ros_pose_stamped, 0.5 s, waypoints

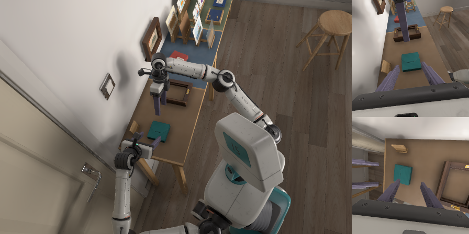R 542 -94 118, -11 32 -94, 30 -89 -34, 72. L 489 57 112, 23 -67 -71, -95 -32 -1, 77. Base. Camera 40 296 1151, 35 -33 -88, -80 -59 -10
right_pose: {position: {x: 0.5416, y: -0.0944, z: 0.1180}, orientation: {x: -0.972, y: -0.161, z: 0.030, w: 0.171}}
right_gripper: {position: 0.0724}
left_pose: {position: {x: 0.4892, y: 0.0574, z: 0.1117}, orientation: {x: 0.749, y: -0.541, z: 0.311, w: 0.221}}
left_gripper: {position: 0.0769}
base: {forward: 0.0000, left: 0.0000, turn_left: 0.000}

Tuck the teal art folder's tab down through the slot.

finished: true
